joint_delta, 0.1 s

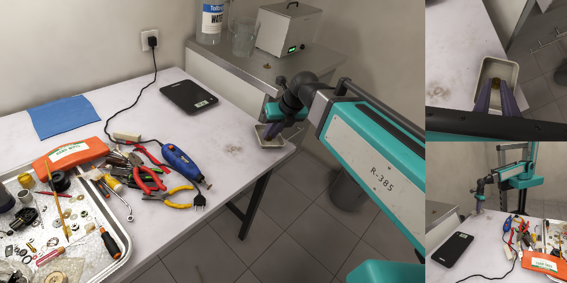R joints 76 85 39 0 -66 1, 210 -623 24, 8 -31 -95, -97 -24 0, 20. Torso joints 559. Camera 427 55 588, -2 -73 -68, -99 -6 9

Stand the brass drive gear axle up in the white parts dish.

R500500500500500500504
